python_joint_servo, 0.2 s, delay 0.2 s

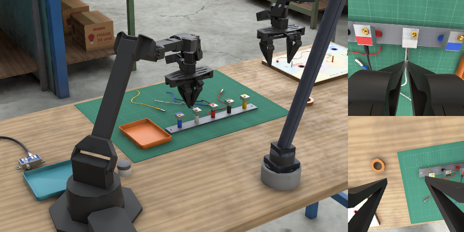R joints 40 8 92 2 80 38, 357 -209 160, -2 2 -100, -4 100 2, 66. L joints 49 40 63 0 77 57, 408 68 46, 1 0 -100, -14 99 0, 4. Camera -1040 736 818, 82 -35 -45, -39 -92 -1
right.servo_j([0.705, 0.138, 1.604, 0.030, 1.403, 0.658])
right.gripper.move(0.066)
left.servo_j([0.859, 0.701, 1.095, -0.006, 1.344, 1.001])
left.gripper.move(0.004)

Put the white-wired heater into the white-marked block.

left.servo_j([0.859, 0.702, 1.089, -0.006, 1.348, 1.003])
left.gripper.move(0.000)
